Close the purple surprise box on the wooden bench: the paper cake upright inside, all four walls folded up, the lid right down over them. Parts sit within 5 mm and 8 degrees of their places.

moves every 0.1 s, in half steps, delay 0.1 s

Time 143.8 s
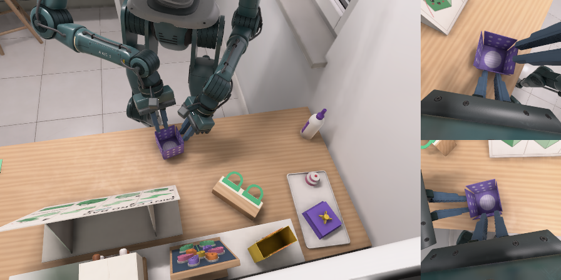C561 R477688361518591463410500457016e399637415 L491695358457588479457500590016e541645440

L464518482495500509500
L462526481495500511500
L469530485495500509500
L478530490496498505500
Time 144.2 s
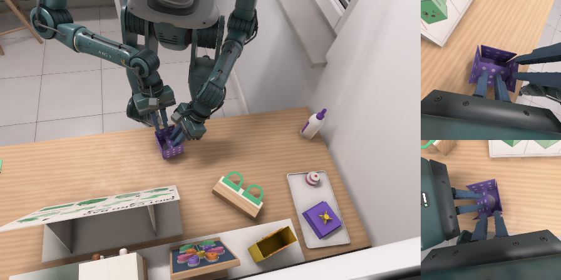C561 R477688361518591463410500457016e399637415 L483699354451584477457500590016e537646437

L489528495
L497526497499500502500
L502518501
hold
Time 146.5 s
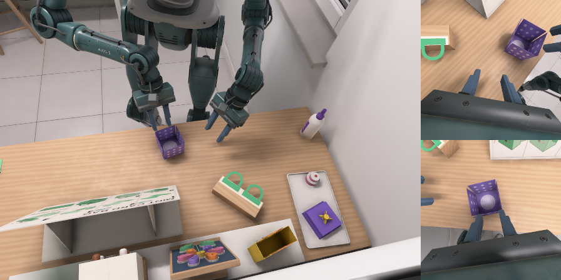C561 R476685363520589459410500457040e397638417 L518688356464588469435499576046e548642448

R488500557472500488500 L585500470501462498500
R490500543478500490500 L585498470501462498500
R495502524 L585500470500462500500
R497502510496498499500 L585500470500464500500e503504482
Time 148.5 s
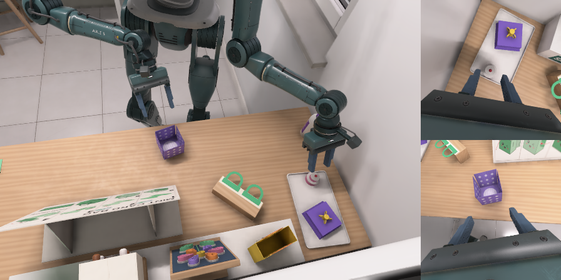C561 R473685375528577442410500457079e387639433 L596687330515589457406500466046e536645407

hold
L510524488500500500497
L518548480500500500496
L515556483
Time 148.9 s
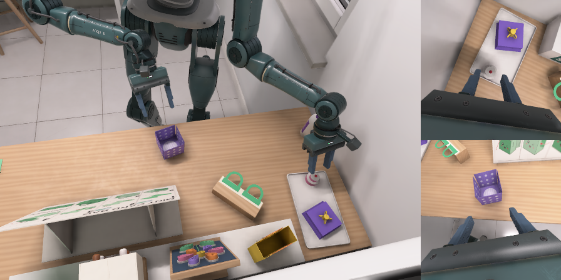C561 R473684375528577442410500457079e387639433 L598690328515589457406500466042e536645406

L508548494500500500497
R500500500 L501530498
hold
hold
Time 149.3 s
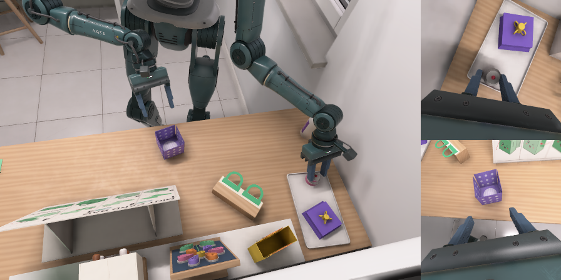C561 R473685375528577442410500457079e387639433 L599699327515589457406500466039e539645404

L500500500500500500497
L500500500500500500496
hold
L500500500500500500497
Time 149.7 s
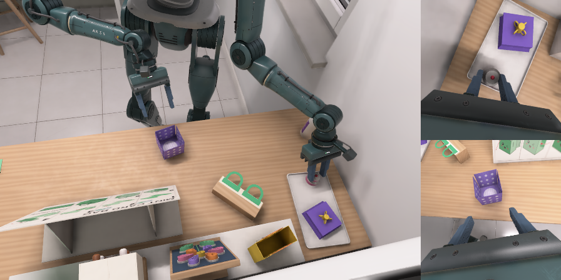C561 R473685375528577442410500457079e388639433 L599699327515589457406500466035e539645404

hold
L500500500500500500497
hold
L500500500500500500497
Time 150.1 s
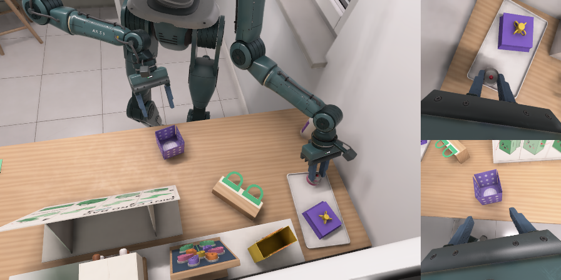C561 R473685375528577442410500457079e388639433 L599699327515589457406500466028e539645404

hold
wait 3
L500470500
L498438501500502500500
L480418505500508500500e492502508
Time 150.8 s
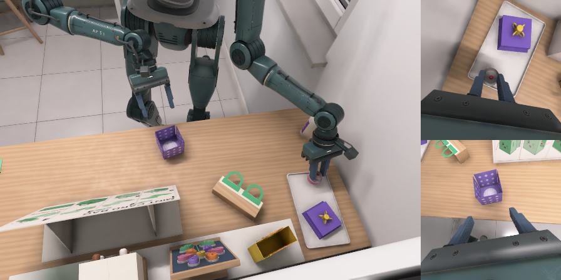C561 R473685375528577442410500457079e388639433 L599695327515589457406500466028e539645404

L458422509500516500500e486504519
L435446517500526500500e477508531
L419474523500532500500e470510541
L406492524500536500500e466510547
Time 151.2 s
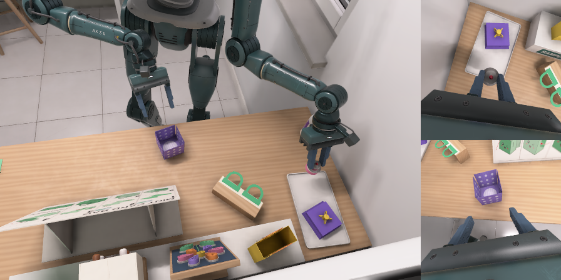C561 R473685375528577442410500457079e388639433 L589681329510589456402500480028e535645408

L406496524500538500500e482508557
L408498524499538502500e502506567
L408498524499538502500e512504568
L408498526502538501500e515500564
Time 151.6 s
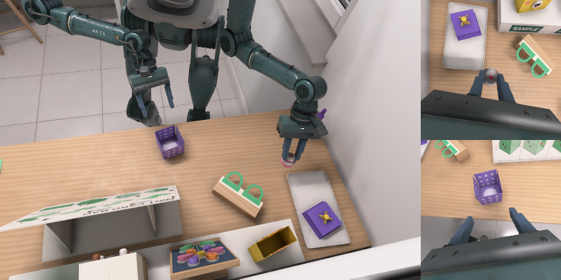C561 R473684375528577442410500457079e388639433 L570680335497589454400500506028e531647420

L406498526502538501500e514498556
L408496526500536500500e509496548
L408498526499536502500e507496543
L408498526499538502500e502496536
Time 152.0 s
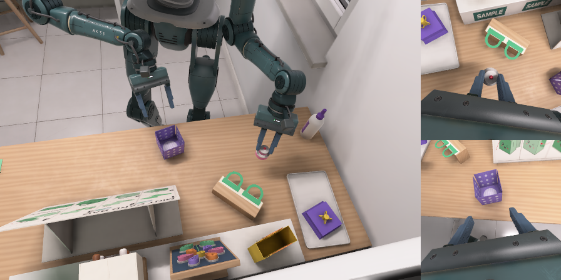C561 R473685375528577442410500457079e388639433 L550679340486589457405501532028e533647432

L408496526500538500500e508496529
L408496526500538500500e508496525
L409498529502536501500e503496519
L409498529501536502500e496496515
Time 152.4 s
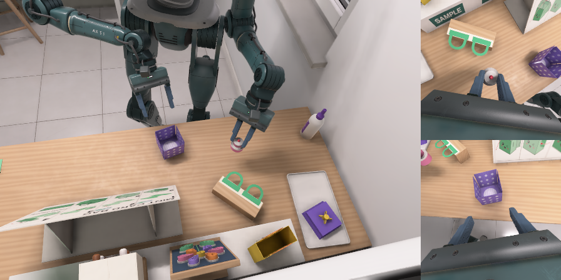C561 R473685375528577442410500457079e388639433 L531679346475589462418501557028e535646439

L408498526499536502500e493498510
L408500526499538502500
L409500529500538500500
L409500529500536500500
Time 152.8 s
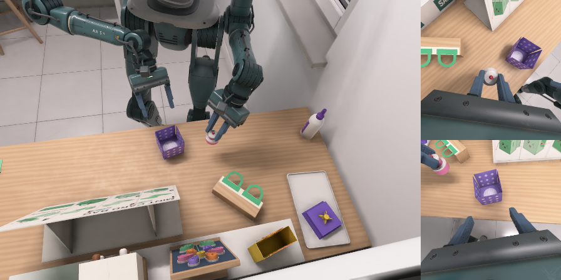C561 R473685375528577442410500457079e388639433 L512678352466589470435500576028e533646441

L411502527500536500500
L425502523501530502500
L445502518502522501500
L470502510500512500500e504500495
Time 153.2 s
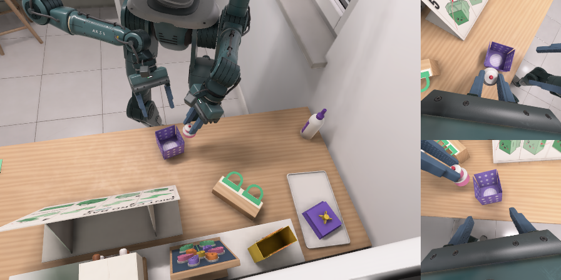C561 R473685375528577442410500457079e388639433 L496678356460589479453500588028e531646441

L489500503e507500498
hold
hold
hold
L477502492500502500500e502502484
